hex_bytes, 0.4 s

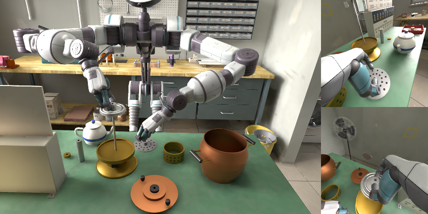R -181 375 767, 38 92 3, 11 -1 -99, 10, tips 24 36 133, 26 78 135, 9 55 79. L -65 617 921, -30 93 23, 61 0 80, 20, tips 24 -30 133, 25 -87 135, 8 -54 93. Base. Camera 1482, 1 43 90, 100 -2 0

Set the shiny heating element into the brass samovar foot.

6E0804AB3800800800FFF8008008008008008008008008007637F8957800800800D38800800800800800800800800800800800800
